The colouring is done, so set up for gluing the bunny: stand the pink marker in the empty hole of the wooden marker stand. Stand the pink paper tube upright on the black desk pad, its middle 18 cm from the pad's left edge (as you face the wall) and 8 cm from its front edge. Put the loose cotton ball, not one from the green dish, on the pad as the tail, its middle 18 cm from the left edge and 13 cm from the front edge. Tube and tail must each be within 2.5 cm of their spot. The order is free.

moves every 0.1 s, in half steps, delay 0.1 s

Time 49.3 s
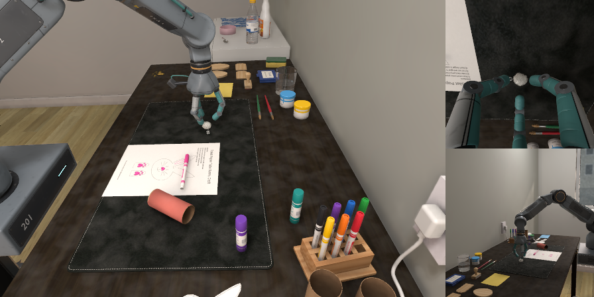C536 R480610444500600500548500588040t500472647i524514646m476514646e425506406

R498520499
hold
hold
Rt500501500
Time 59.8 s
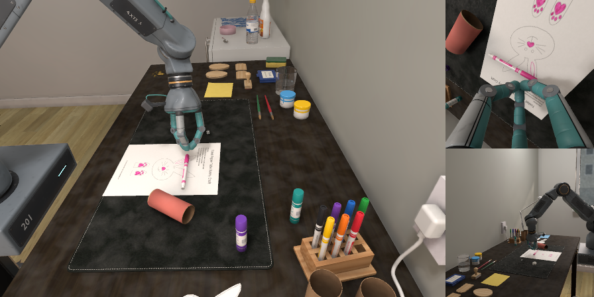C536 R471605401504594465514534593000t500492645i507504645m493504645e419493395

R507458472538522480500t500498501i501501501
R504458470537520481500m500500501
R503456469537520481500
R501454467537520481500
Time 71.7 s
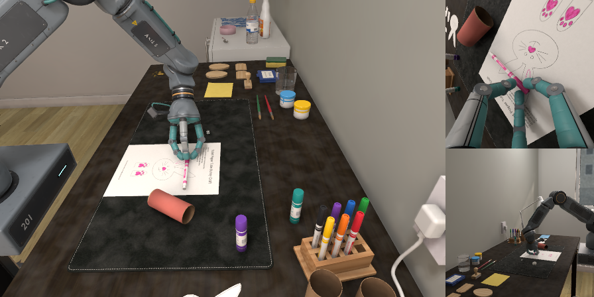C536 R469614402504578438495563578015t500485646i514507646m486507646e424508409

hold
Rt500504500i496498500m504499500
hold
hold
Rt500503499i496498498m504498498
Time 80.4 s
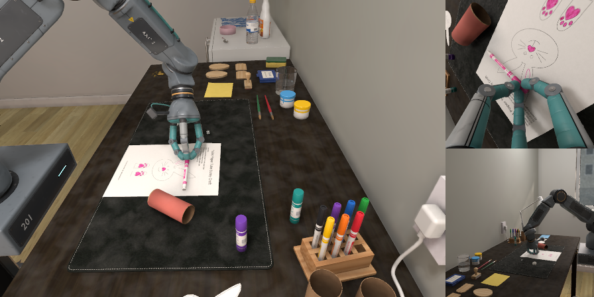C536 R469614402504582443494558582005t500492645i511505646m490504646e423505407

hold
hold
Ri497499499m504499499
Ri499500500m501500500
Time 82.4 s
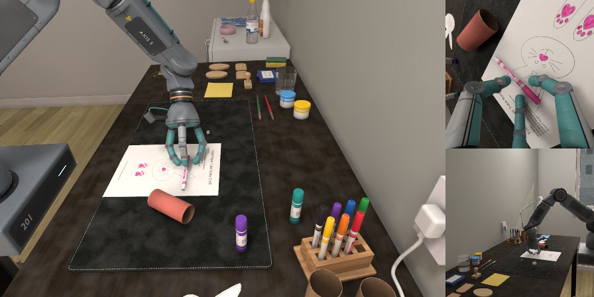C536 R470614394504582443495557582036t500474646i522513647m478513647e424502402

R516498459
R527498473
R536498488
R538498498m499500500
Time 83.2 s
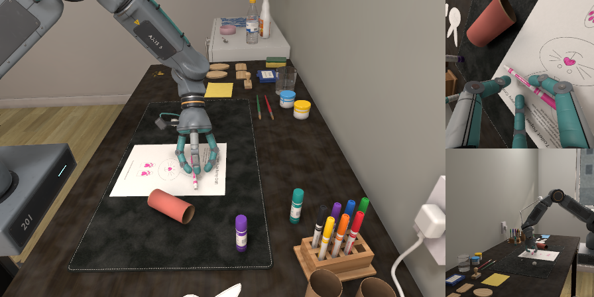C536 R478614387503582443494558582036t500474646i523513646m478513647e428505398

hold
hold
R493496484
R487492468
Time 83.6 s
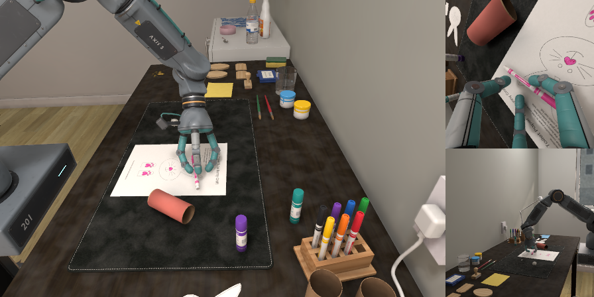C536 R478614387504582443494558582036t500474646i523513646m477513647e429505398

R480490455
R477488452
R474492463m501500500
R475494477
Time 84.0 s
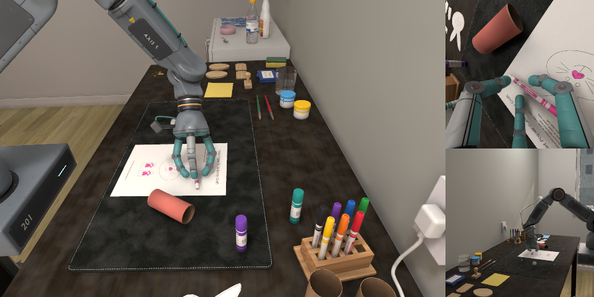C536 R476612381504582443494558582036t500474646i523513646m477513647e427501394

R476496488
R478496492
R478496495
R477498496
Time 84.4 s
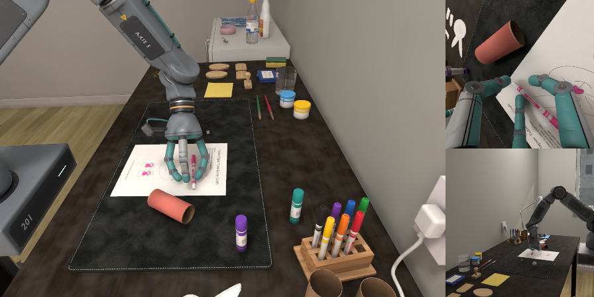C536 R472612378504582443495558582036t500474646i523513646m478513647e426498393

R480496496
R482492500
R490488518
R499486538
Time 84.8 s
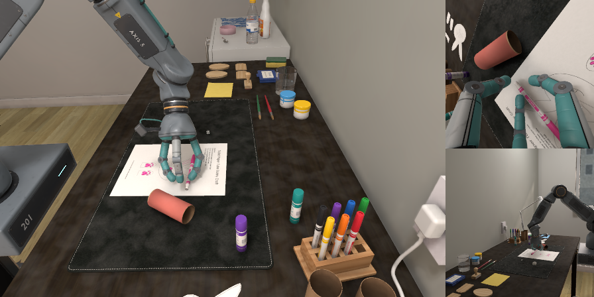C536 R468611377504582442494558582036t500474646i523513646m478513647e424497393

R508490559
R510494569
R512496576
R511496574
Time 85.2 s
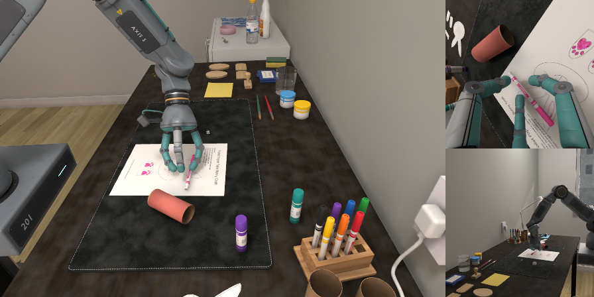C536 R469610386504582442495558582036t500474646i523513646m478513647e423498397

R509496565
R507498550
R504498529
hold
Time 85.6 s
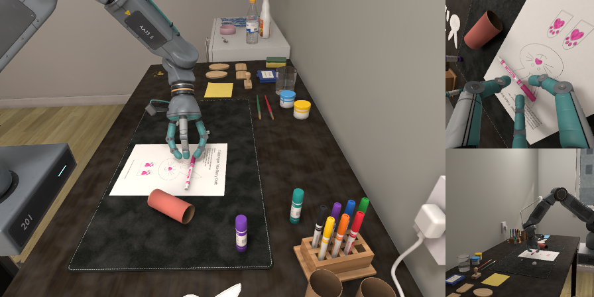C536 R471609398504582442495558581036t500474646i523513646m478513647e423502403

hold
hold
hold
R496498483
R492500470
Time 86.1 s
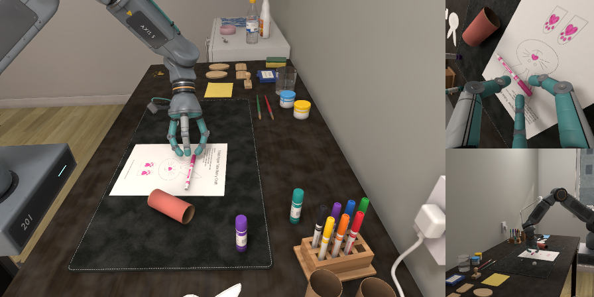C536 R471609400504582443494558582036t500474646i523513646m478513647e423502404

R487500453
R485500446
R485500443
R486504449
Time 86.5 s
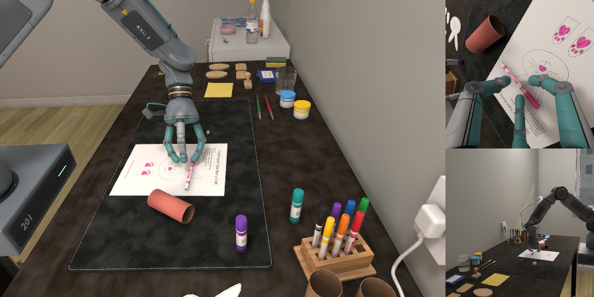C536 R469610391504582443494558582036t500474646i523513646m478513647e422499400

R490508465
R494510482
R498508493
hold
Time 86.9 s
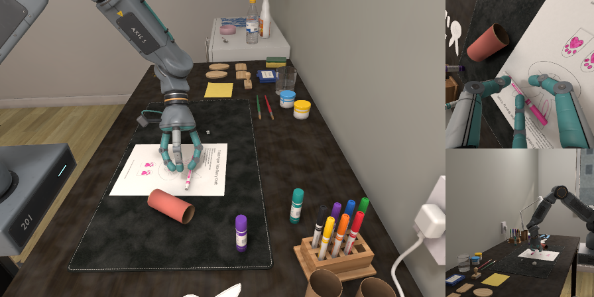C536 R468611387504582443495558582035t500474646i523513646m478513646e423498398

R496502499m499501500
R493500499m498502501
R488500498
R487500500m498503501
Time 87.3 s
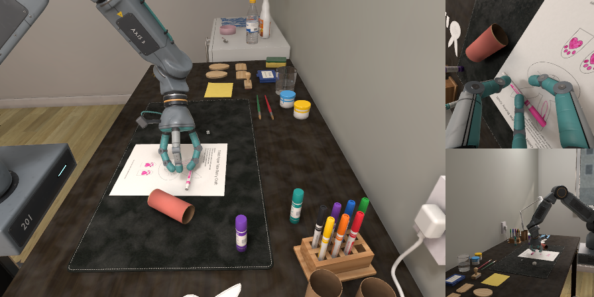C536 R467612387504582443495558582035t500474646i523513646m478511646e422498398

R486500498m498503501
R486500498
R487500500m499501500
R489498501m500499500
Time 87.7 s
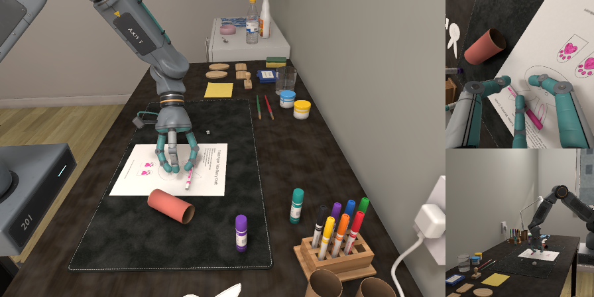C536 R465612387504582443495558582037t500474646i523513646m477514647e422498398

R495490503500502500500m501499500
R502482510500504500500
R515482526500508500500
R525488542497512500500
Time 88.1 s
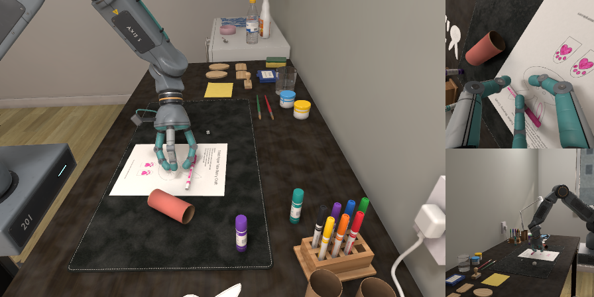C536 R464610388503582442496558582036t500474646i523513646m477513647e421497399

R529494553496514499500
R530498554496514499500
R525498547497512500500
R522498536497510500500
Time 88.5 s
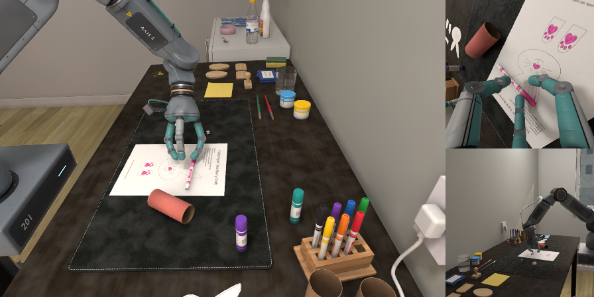C536 R470609398498580440503560580036t500474646i523513646m478513647e424504404

R512498520
R505498509
hold
hold
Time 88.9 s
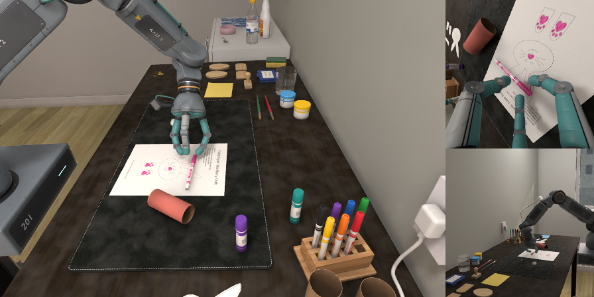C536 R471609401496580440505561579036t500474646i523513646m478513647e425506406

R500498497
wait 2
R504502498t500510500i491495500m505497500
R508506499
R513510500t500505500i495498500m505497500
R513512503t500503500i497498500m505497500
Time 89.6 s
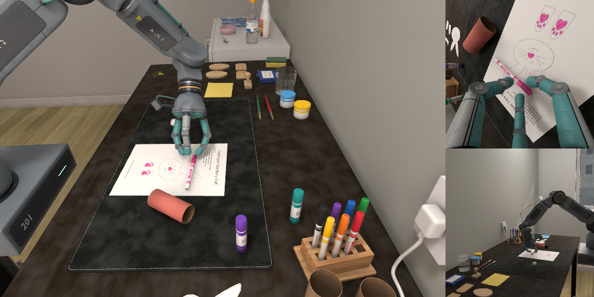C536 R472610401496580440505560579022t500483647i516509647m481511647e426508406

R509512502t500503499i496498498m504498498
R506514500t500510496i488493494m511494494
R501512498t500503499i495498498m505497498
R501512498t500506497i492496496m509495496
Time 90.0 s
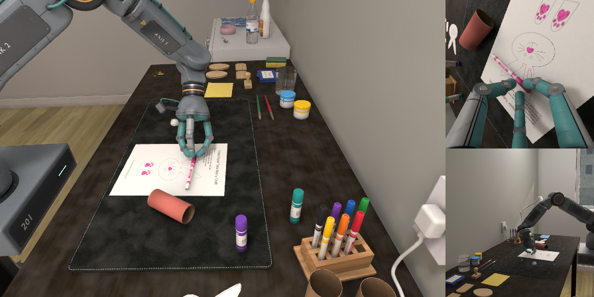C536 R474612402496580440505561579011t500487645i511506645m487508645e427510407

R500508500t500495502i506504503m496502503
Ri507505504m495503503
Ri508507505m494505505
Rt500498501m497503502
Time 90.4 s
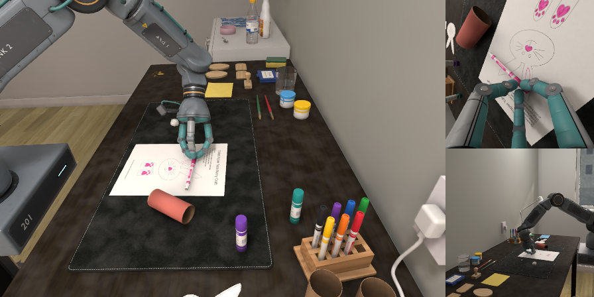C536 R474614402496580440505560579010t500486645i512505645m488506645e428511407

hold
Ri500501500m500500499
hold
hold
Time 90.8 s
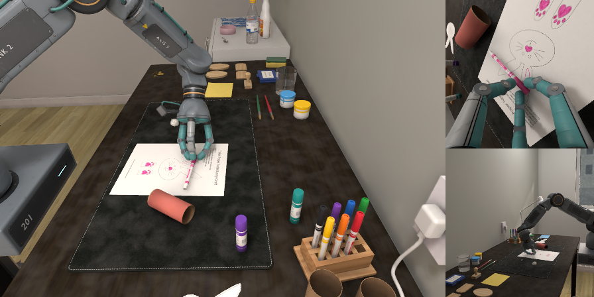C536 R474614402496580440505560579017t500484646i515508647m486508647e428511407

Ri499501500
hold
R500500497503504500500
R501500498504510501500i499500500
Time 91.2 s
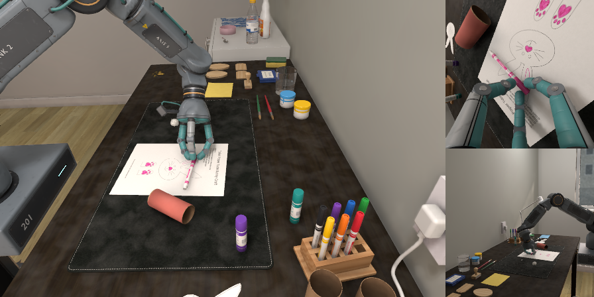C536 R474614402496580440505560579017t500484646i515508647m486508646e428511407

R501502498504512501500
hold
R500500500501502498500
Ri499502500m500501501
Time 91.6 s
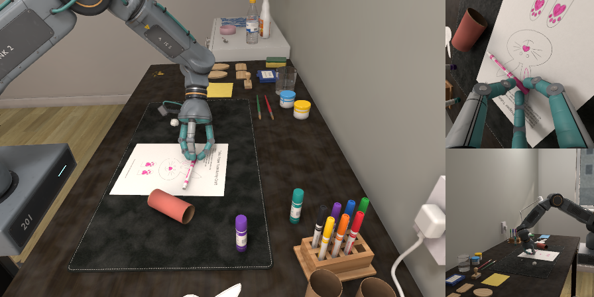C536 R474615402493581442509559580016t500484646i514507647m486507646e429512406

hold
Rt500502500i497501500m501500501
Rt500502499i497500499m502500499
Rt500504498i494497497m505498497
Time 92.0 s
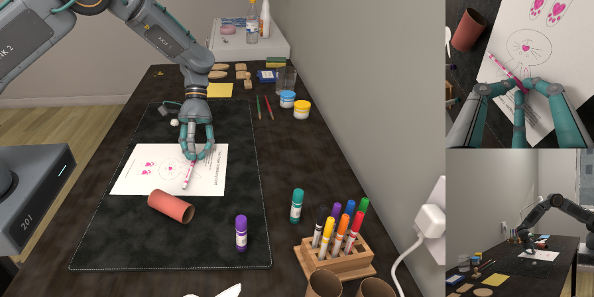C536 R474615402493581442509559580014t500485646i513507646m487507646e429512406

Rt500504498m506498497
Rt500503499m505498498
hold
hold
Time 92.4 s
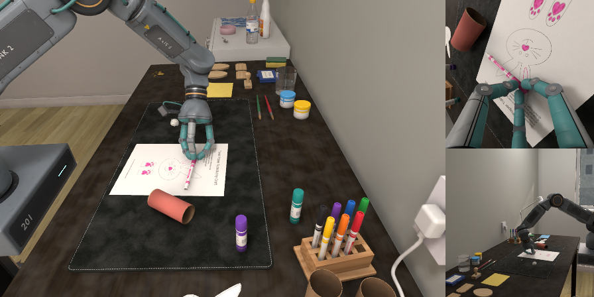C536 R474615402493581442509559580008t500489644i511505645m488506645e429512406

hold
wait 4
R497500497499500492500
R494500498498500480500
R491498498497500469500
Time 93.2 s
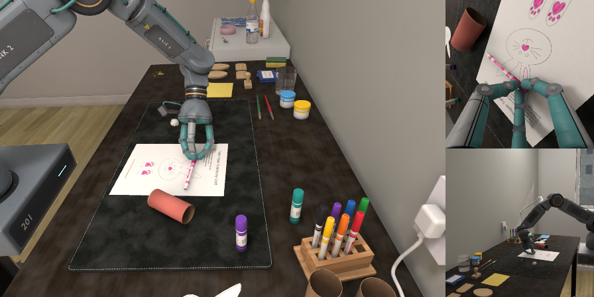C536 R474615402494581442510559580008t500489645i511505645m489505645e429512406

R490498499497500463500
R488496498499502460500
R488496498499500460500
R490496499501500462500
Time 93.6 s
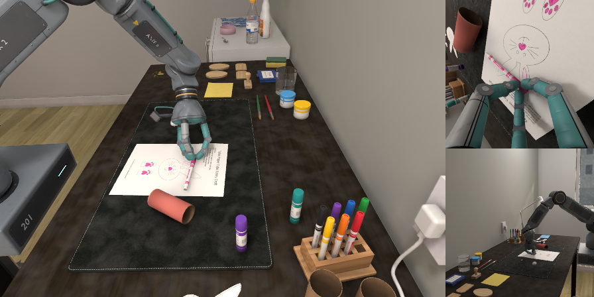C536 R473615402510579440522557579008t500489645i511504645m488505645e424507408

R490496499500500466500
R492498501501500477500i496500499
R496498499
hold
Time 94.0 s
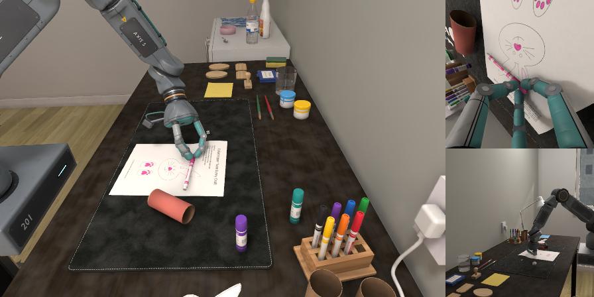C536 R472614402526576440533551579007t500489645i511504645m488505645e419503410

hold
hold
R503498497499500510500
R505498494499500523500i497501499m503500499
R508496494499500533500t500498501i500502500m501501500
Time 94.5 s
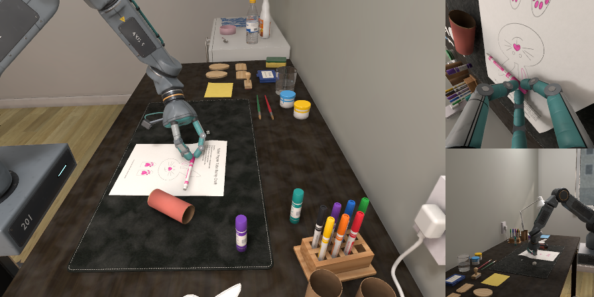C536 R472614402526576440533551579007t500489645i511504645m488505645e419503410

R508496494499500533500t500496502i502503501m499502501
R505498497499500523500t500496502i502503501
Ri501503501
R500498497i501502501
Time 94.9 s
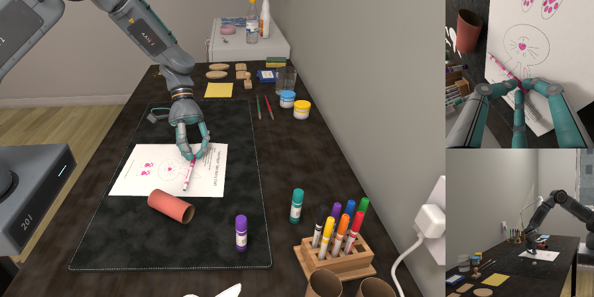C536 R473614401513579440523557579012t500486646i512506646m487507646e423506408

hold
hold
Ri502502501
hold
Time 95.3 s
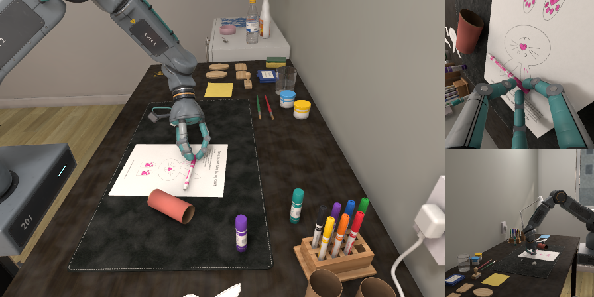C536 R473614401511579440522557579013t500485647i512507646m487507646e423506408

Ri502502502
hold
R500500497500500503500
R503500497503500513500
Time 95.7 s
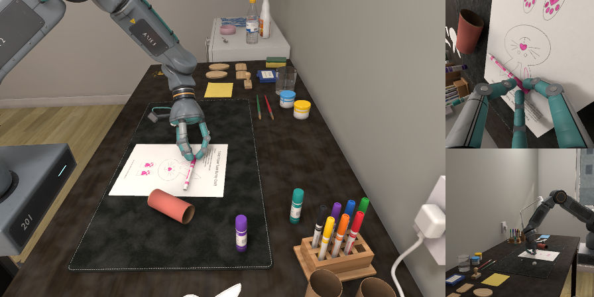C536 R473614401511579440522557579013t500485647i512507647m487507646e423506408

R505500497504500524500
R509498495503500534500
R508498496503500539500i503502501
R508500496507500542500
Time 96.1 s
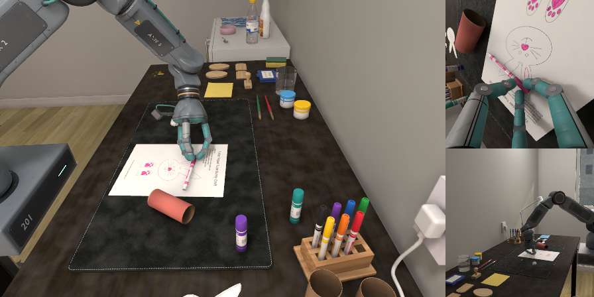C536 R474614401502580441516558580014t500485647i513508647m487507646e426508407

R507500498507500542500
R507500498506500536500i500500499
R504500498503500531500i499499499
R503498497502500520500
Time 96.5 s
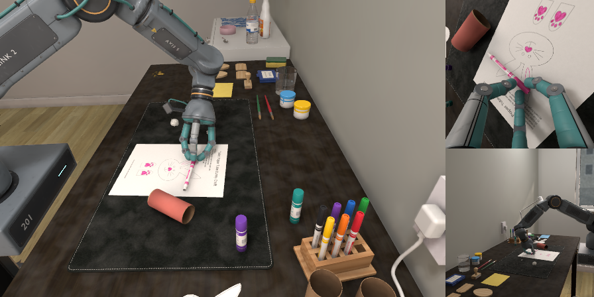C536 R475614401482580443501558581015t500485647i515509648m487507646e432516404

Ri499499500
hold
Rm499502501
hold
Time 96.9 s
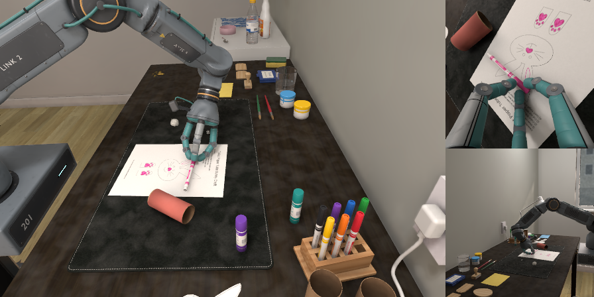C536 R475614401475579444496557582014t500485647i514508647m487507646e435519404

hold
Rt500502500i498499500m501500501
Rt500504498i495497497m504498498
Rt500506498i492495496m507497497
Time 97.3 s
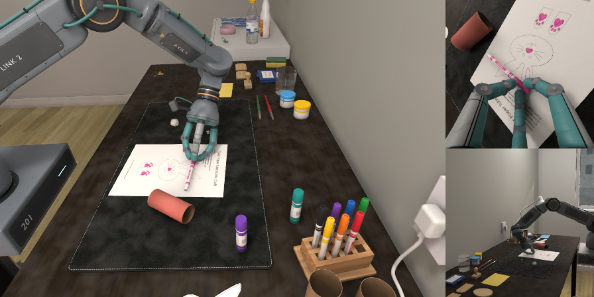C536 R475614401475579444496557582013t500486647i513508647m488507646e435519404

Rt500505498m507497497
R498498499i494497497
hold
hold
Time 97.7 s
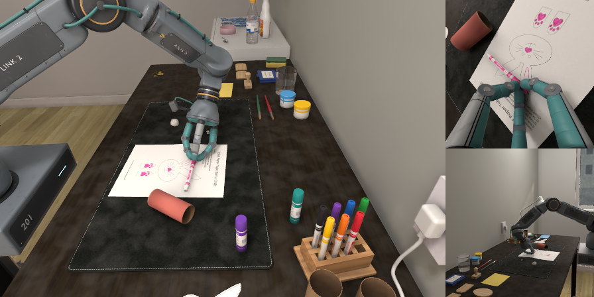C536 R475614401475579444496557582005t500491644i510504645m490504646e435519404

hold
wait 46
R497498497501500490500
R496500499498500480500
R492498501497500469500
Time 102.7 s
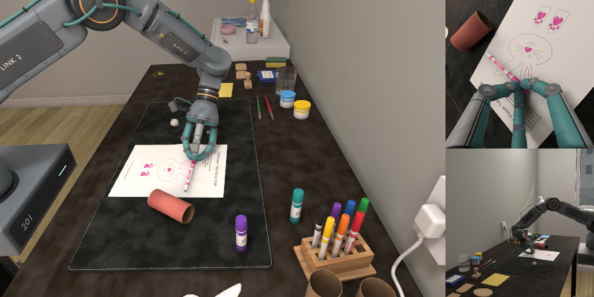C536 R475614401479580443499558582004t500492644i510504645m490504646e434517404

R489498501495500465500
R489498501497500461500
R490498499497500461500
R490498499497500461500
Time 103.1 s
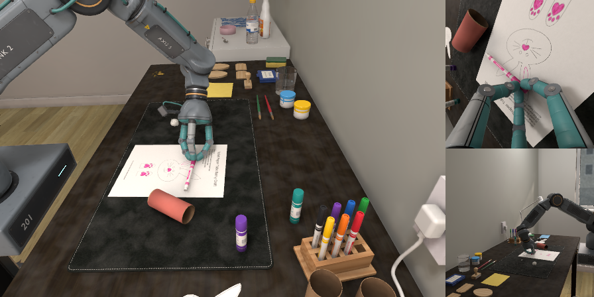C536 R474614401497581441512559580004t500492644i511504645m490504646e428510406

R490498499497500461500
R489500501495500459500
R489500501495500459500
R490500499497500463500
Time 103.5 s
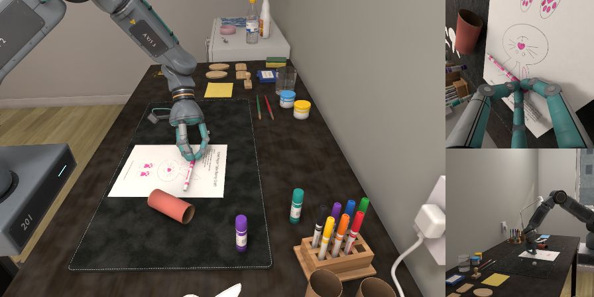C536 R473615401514578439524557579004t500492644i511504645m490504646e423506408

R493498499497500469500t500501500i494499498m506499497
R494498498498500480500
Ri494499498
hold
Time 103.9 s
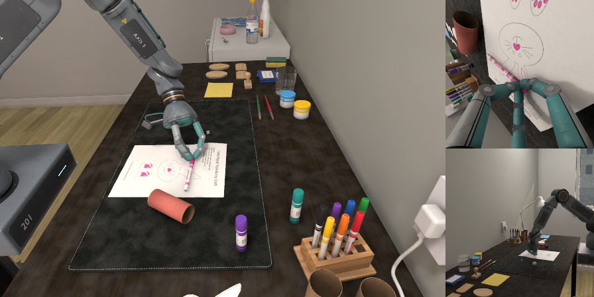C536 R472614401527574438533553578003t500492645i510503645m490504645e420504411

Ri494499498
hold
Rm506498497
Rt500501499
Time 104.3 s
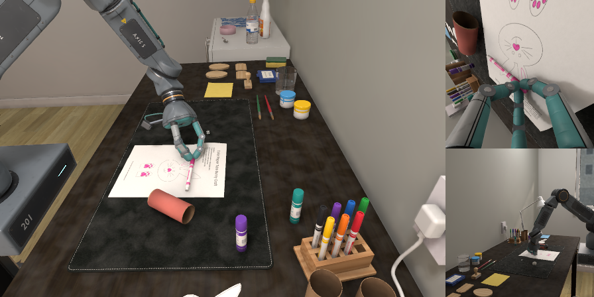C536 R472614401527574438534553578003t500492645i510503645m490504645e419504411

hold
hold
R500494497503498503500t500501500m506499498
R500490497509496505500t500498501i498502499m503501499
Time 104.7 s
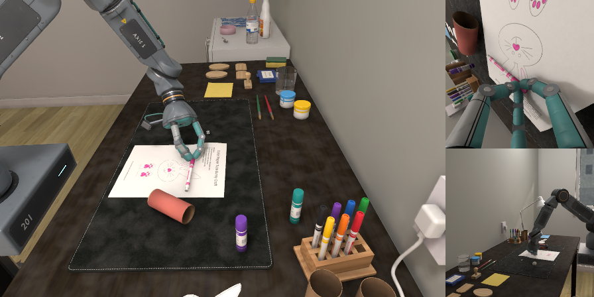C536 R472614401527574438533553578003t500492644i510503645m489503646e419504410

R501484496514494509500t500494502i502504501m499504501
R498482496515494510500t500492502i504505501m497504501
R497482495517492511500i504504501m497504501
R494486495518492513500
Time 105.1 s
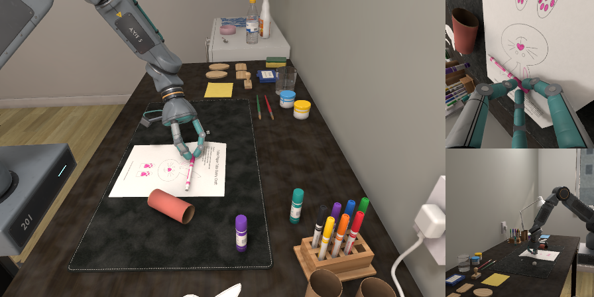C536 R472612401525580446527548583014t500485646i513507647m487507647e418499406

R488490493521490515500i501501500m499501500
R485496490521490515500
R482498487521490515500
R482500487521490515500
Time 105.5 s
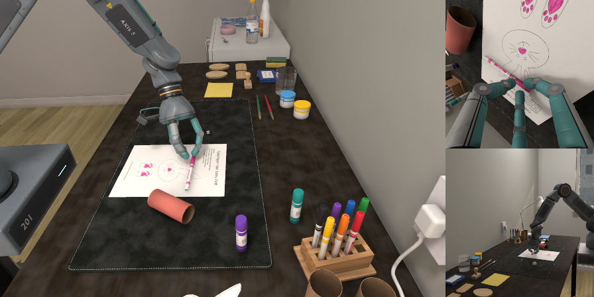C536 R470611400521587456519540589016t500484647i514508647m486508647e417495401

R482500487524490515500
R482500490524490515500
R485506490518492513500
R490514494514494509500
